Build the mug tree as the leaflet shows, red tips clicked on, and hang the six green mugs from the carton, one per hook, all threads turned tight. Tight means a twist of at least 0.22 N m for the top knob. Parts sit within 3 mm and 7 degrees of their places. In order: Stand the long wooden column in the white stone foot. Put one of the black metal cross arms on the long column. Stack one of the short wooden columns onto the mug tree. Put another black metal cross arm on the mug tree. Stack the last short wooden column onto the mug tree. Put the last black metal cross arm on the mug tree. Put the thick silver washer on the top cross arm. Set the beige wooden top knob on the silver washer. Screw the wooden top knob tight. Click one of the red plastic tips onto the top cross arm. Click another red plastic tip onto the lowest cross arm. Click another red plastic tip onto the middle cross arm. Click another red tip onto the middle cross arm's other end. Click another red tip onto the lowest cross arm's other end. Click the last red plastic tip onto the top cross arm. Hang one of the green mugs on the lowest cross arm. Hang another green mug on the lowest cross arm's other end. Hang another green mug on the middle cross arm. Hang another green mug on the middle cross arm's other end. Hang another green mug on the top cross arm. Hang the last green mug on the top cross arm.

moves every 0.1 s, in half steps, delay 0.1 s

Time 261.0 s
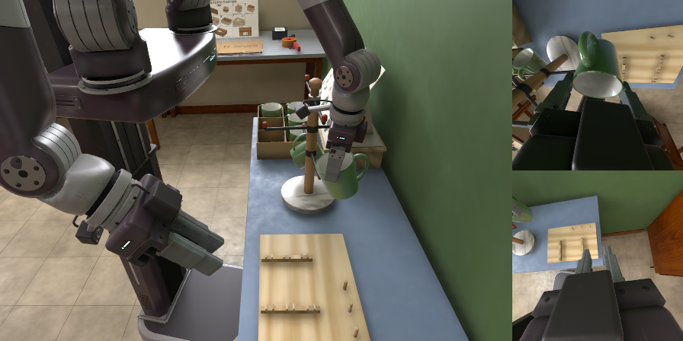C537 R488589318570571504505501400026e444481335 L541612398496599516468513406086e510509427

L424560533501504504500
L442542553501500504500
L465522558
L486504546500500502500
L494498527
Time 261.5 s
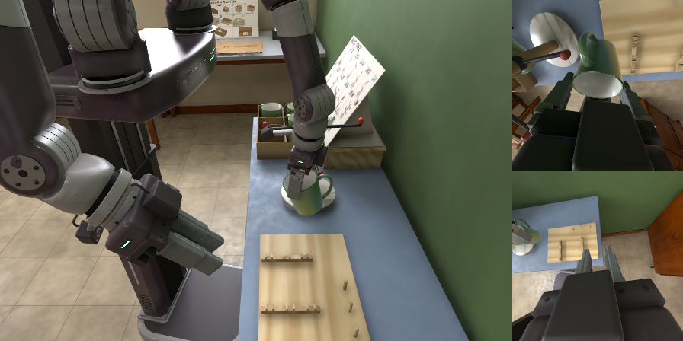C537 R488589319570571504505501400026e444481335 L525627405494598517462513408086e506511424

hold
hold
hold
hold
hold
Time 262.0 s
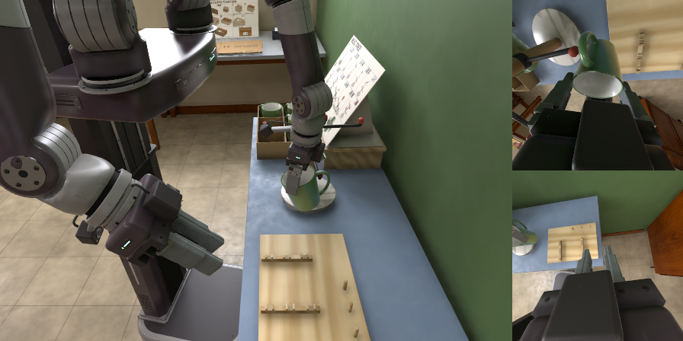C537 R488589319570571504505501400026e444481335 L524627408493598517462513408086e507510425

L499496504
L499496506
hold
hold
hold
L496496518502498500500
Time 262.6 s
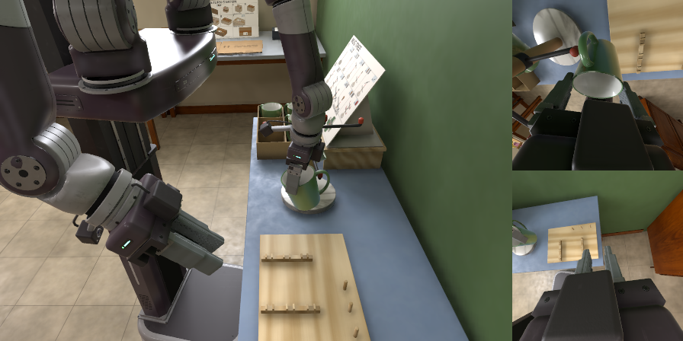C537 R488589319570571504505501400026e444481335 L524627408493598517462513408086e507510425

L495498536
L496500548502498498500
L496502550503498495500
L500514541502498480500
L500528529503500466500
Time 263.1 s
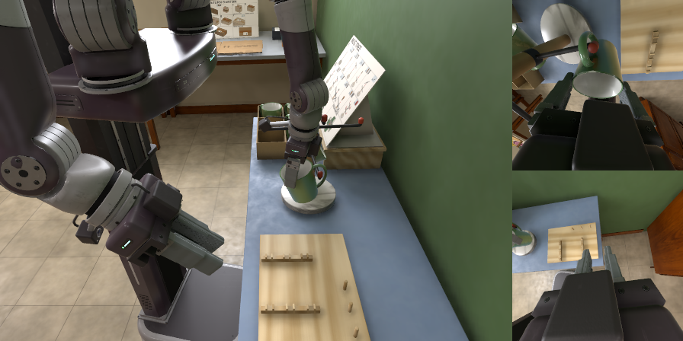C537 R488589319570571504505501400026e444481335 L524627415493598518464515408086e508508427

L498536520503502458500
L499536514502502453500
L503534513502500453500
Re500500498 L510530512501500457500e441560506
L514526511500502459500
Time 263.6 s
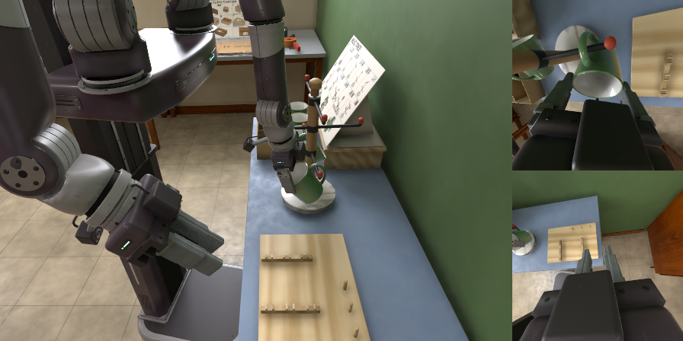C537 R488589318570571504505501400026e444481335 L525637422529593521472529409086e498516424

L516524510500502463500
L513518507501500467500
L509514506501500474500
L505506503499502484500
L502500502
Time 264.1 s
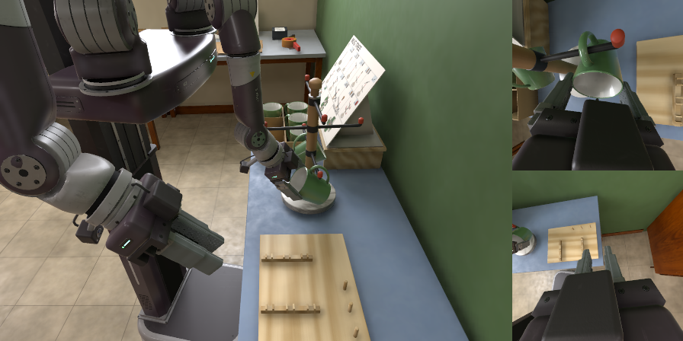C537 R488589319570571504505501400026e444481335 L529643424556580522482537409086e489530425

hold
hold
L500498502500500500510
hold
hold
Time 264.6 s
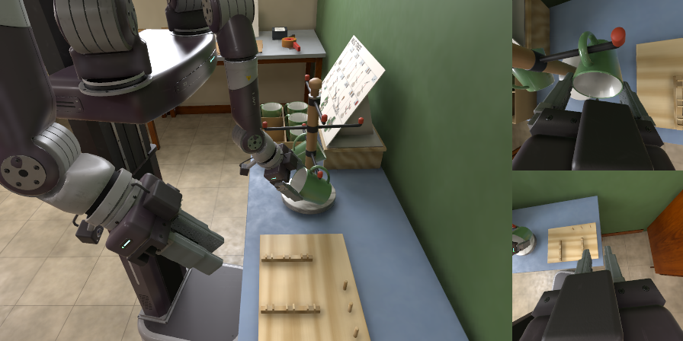C537 R488589319570571504505501400026e444481335 L529643424558579521482537409086e488531426

hold
L498496502
L486480497
L473462494
L464444495505498507500
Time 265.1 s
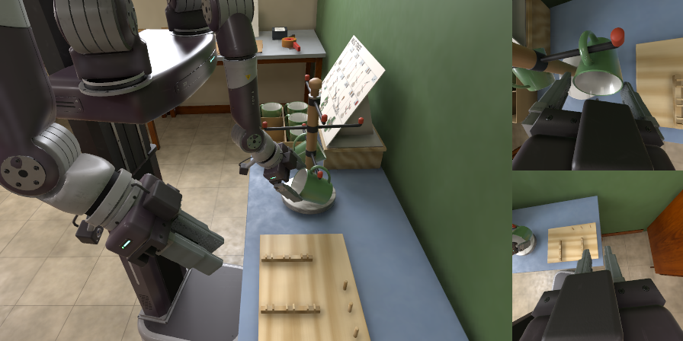C537 R488589319570571504505501400026e444481335 L528642424558579521482537409094e487529425

L464430498509498516500
L469412510512496529500
L472396527514494540500
L474392548511494545500
L476398566504492548500
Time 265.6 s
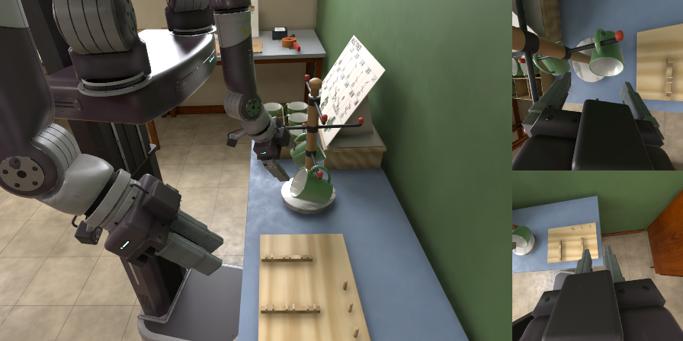C537 R488589319570571504505501400026e444481335 L519622425542586528476540412094e487506425

L480414586498492549500
Re500500502 L483428599490492547500e562406583
L492446609483494541500
L500462615478496534500
L506480618476500526500
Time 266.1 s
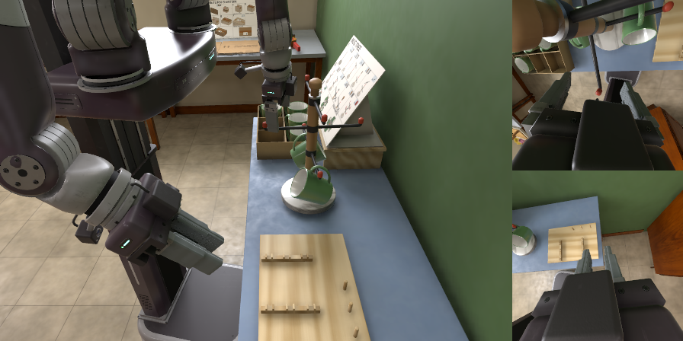C537 R488589319570571504505501400026e444481335 L515601447503597523466523409094e500478445

L514492619476504517500
L518504620479508512500
L522512621480510506500
L524522618482512500500
L528530618484514497500
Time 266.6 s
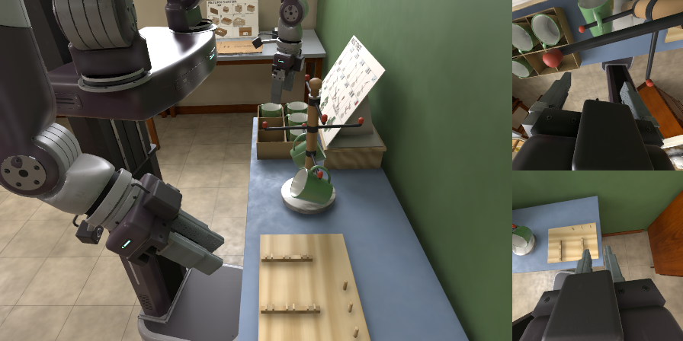C537 R488589319570571504505501400026e444481335 L519600478488599503460497409094e516474478

L529540614485514495500
L528546610483514492500
L530552609482514488500
L531556607481514482500
L533558605481514475500
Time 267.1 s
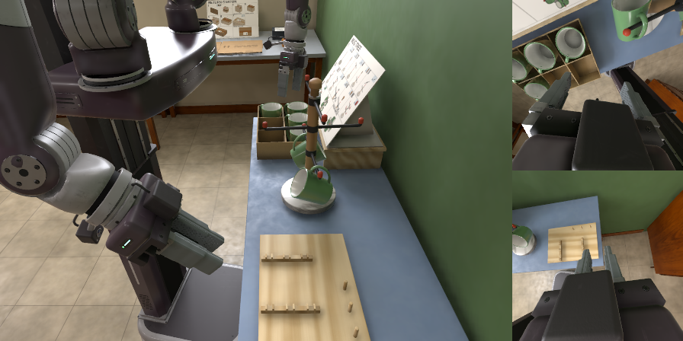C537 R488589319570571504505501400026e444481335 L527610507492599486448484416094e518486510

L535562604480514469500
L536566602480512461500
L535568595482512451500
L532570582485510446500
L526566563488508449500
